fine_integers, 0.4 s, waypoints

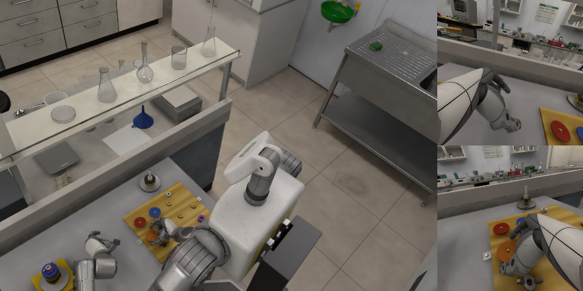R 423 66 18, 43 49 -76, 76 -65 0, 41, tips 12 11 134, 16 91 135, 6 47 80, -11 44 71. L 520 232 99, 22 -68 -70, -95 -31 0, 45, tips 12 -9 134, 16 -93 136, 7 -47 81, -11 -43 72. Camera -155 612 1523, 35 -58 -74, -77 -63 13
42313,6589,1818,-24564,-11311,-9117,4142,1209,1117,13432,1643,9089,13545,626,4668,8011,-1059,4362,7090,51962,23199,9856,20589,-14943,8576,4459,1174,-904,13434,1628,-9277,13569,666,-4690,8073,-1058,-4339,7183

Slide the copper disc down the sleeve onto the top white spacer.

42297,6591,1825,-24567,-11314,-9111,3279,1301,1421,13431,1646,8275,13546,624,4669,8021,-1059,4370,7022,51958,23210,9858,20589,-14944,8577,4443,1162,-931,13434,1632,-9273,13572,667,-4689,8109,-1084,-4339,7214
